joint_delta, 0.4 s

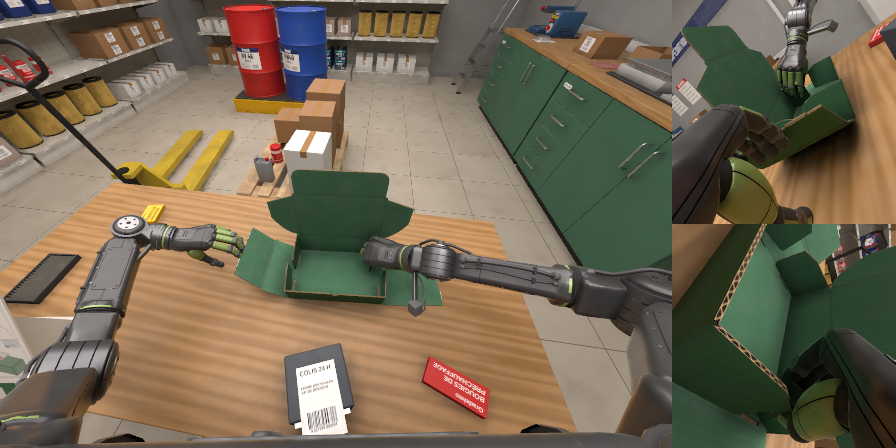R joints 58 52 -90 112 28 -28 2, 474 -114 842, 52 -4 -85, 24 97 10, 0, tips 15 41 123, 20 53 125, 3 51 124, -12 51 121, -28 51 108. L joints 28 36 -4 64 102 -99 -89, 461 282 877, 2 -53 -85, -6 85 -53, 60, tips 15 -10 125, 21 -85 126, 4 -84 125, -13 -85 122, -28 -87 110. Torso joints 445. Base. Head -1 48. Camera 101 1 1413, 67 -1 -74, -2 -100 0

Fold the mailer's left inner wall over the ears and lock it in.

R498499498495504505501500t504531484i499478488m501492496r500498499l500498499 L458454502605498556567501t500500500i500500500m500500500r500500500 B500500500
